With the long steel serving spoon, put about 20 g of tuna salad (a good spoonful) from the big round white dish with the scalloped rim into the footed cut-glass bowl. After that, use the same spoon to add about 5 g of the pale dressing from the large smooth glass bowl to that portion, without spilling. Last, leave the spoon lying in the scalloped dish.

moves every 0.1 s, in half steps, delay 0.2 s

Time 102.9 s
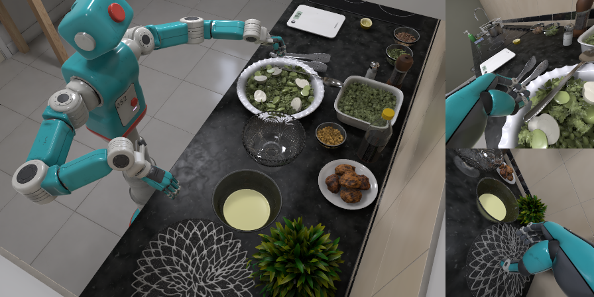C554 R455701365500600500597500476041t510506582i514556582m503556582r492556581l482558572e386675356 L544723513540587470440500420000t510470580i516466581m503473580r492468580l482467572e465693512

hold
hold
hold
L496500499498500498500i499504498
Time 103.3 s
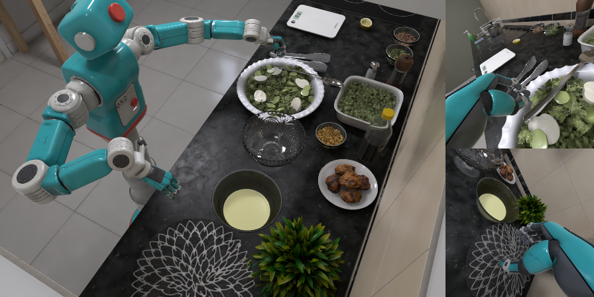C554 R455701365500600500597500476041t510506582i514556582m503556582r492556581l482558572e386675356 L544723513540587470440500420000t510470580i516466581m503473580r492468580l482467572e465693512

L498502498495500497500t498507502i499502499m500494502r500497501l499498500
L500506498493500495500t498513503i499492502m499488503r500491501l499492501
L500510498490500494500t498518503i500485501m499480503r499484501l499487501
L501514496488502492500t498517502i499484500m500485501r500488500l501486500
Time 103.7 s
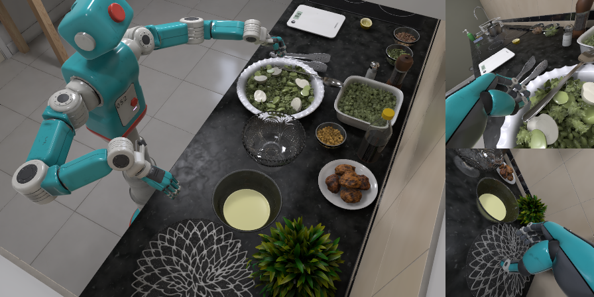C554 R455701365500600500597500476041t510506582i514556582m503556582r492556581l482558572e386675356 L544724513541585468440499420000t510470581i516466581m503471580r492467580l481465572e465693512

L503514495488502491500t500509500m500490500r500491499l501491499
L503514495490502490500i499496500m500495500l501495499
L503516495492500494500t501500499
L505518495495500497500i499500501
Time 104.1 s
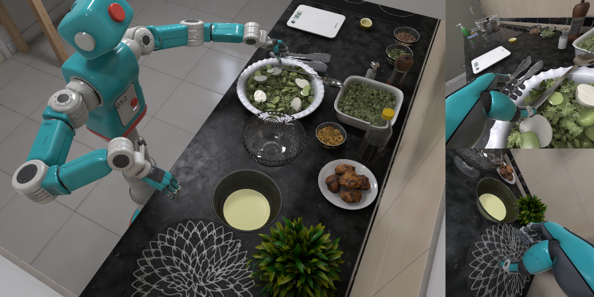C554 R455701365500600500597500476041t510506582i514556582m503556582r492556581l482558572e386675356 L546727512545580461439496421028t508489583i515450582m503453583r491452580l482451572e464695511

L505518493498500498500
L505516493498500498500
L503512495t501500500i499501501
L501510496i500501500
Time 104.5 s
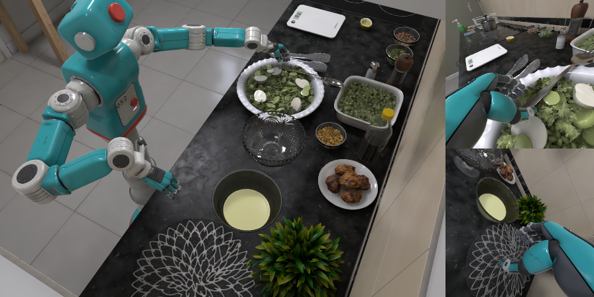C554 R455701365500600500597500476041t510506582i514556582m503556582r492556581l482558572e386675356 L548731511547578458439495421028t509488582i514449583m502451583r491450580l482449572e466697509

L499506496i500501500
hold
hold
hold
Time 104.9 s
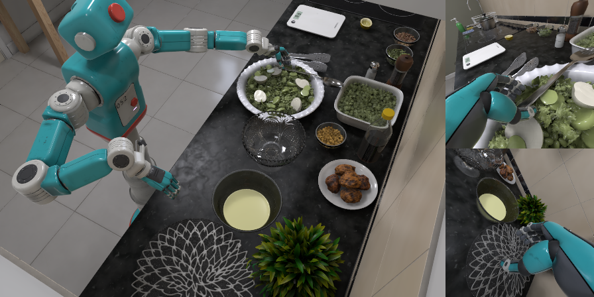C554 R455701365500600500597500476041t510506582i514556582m503556582r492556581l482558572e386675356 L549733510547577458439494421028t510488583i514451583m502451583r491450580l482449572e467698506

hold
hold
hold
hold
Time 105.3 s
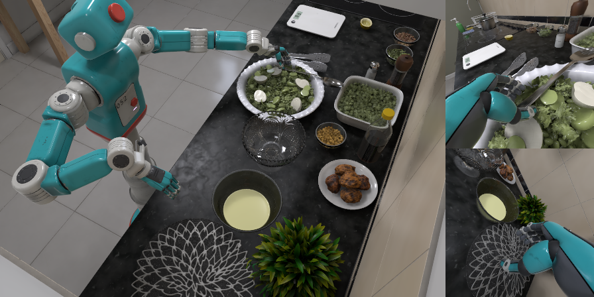C554 R455701365500600500597500476041t510506582i514556582m503556582r492556581l482558572e386675356 L549733510547577458439494421028t510488583i514451583m502451583r491450580l482449572e467698506

hold
hold
L496500499
L498504498502500500500
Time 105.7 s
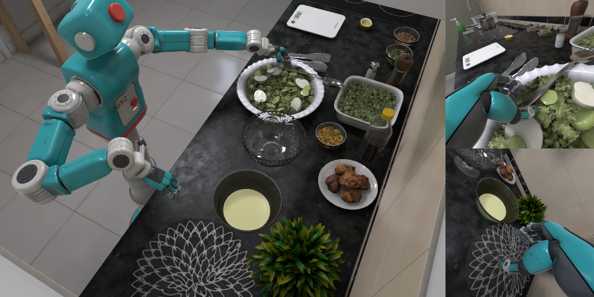C554 R455701365500600500597500476041t510506582i514556582m503556582r492556581l482558572e386675356 L549733510547577458439494421028t510488583i514451583m502451583r491450580l482449572e467698506

L498508498
L498508498
L500508498
L500508498
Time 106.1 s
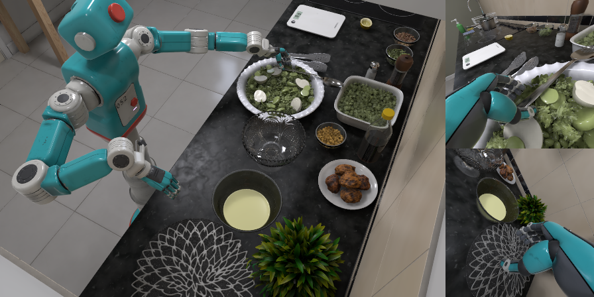C554 R455701365500600500597500476041t510506582i514556582m503556582r492556581l482558572e386675356 L549735510547578459439495421028t510488583i514451583m502451583r491450580l482449572e468699505

L498506498
L498504498
L498504500
L496502501
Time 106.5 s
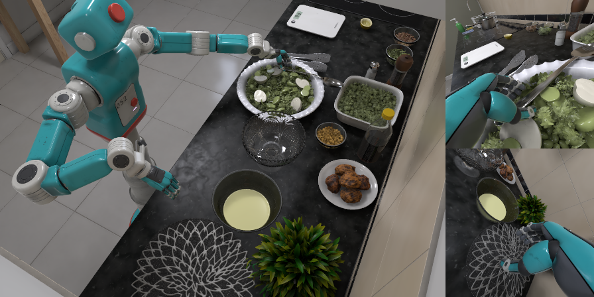C554 R455701365500600500597500476041t510506582i514556582m503556582r492556581l482558572e386675356 L550736510547578459439495421028t510488582i514451583m502451583r491451580l482450572e469699503

L496498499l499499500
L496498501r500498501l499499500
Ll499499500
Ll499498500
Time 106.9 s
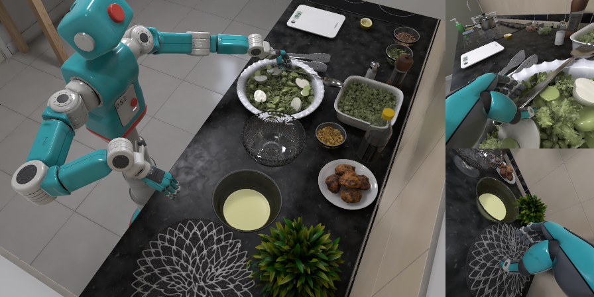C554 R455701365500600500597500476041t510506582i514556582m503556582r492556581l482558572e386675356 L550736509547578459439495421028t510488582i514451583m502451583r492451580l482450572e470699502

hold
hold
hold
Ll498498500
